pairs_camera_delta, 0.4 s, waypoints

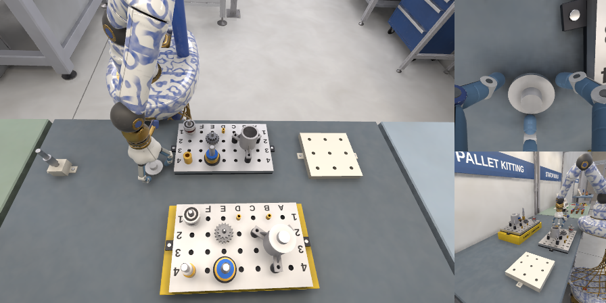R -246 49 719, -6 52 85, 76 58 -30, 70, tips 0 -43 147, 37 22 147, -37 21 147. Base. Camera 1525, 5 -53 -85

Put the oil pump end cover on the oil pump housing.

position x=+0 y=+0 z=+0 grip=-13 thumb thumb_x=+0 thumb_y=+7 thumb_z=+0 index index_x=-6 index_y=-4 index_z=+0 middle middle_x=+7 middle_y=-4 middle_z=+0 | base forward=+0 left=+0 turn_left=+0.0
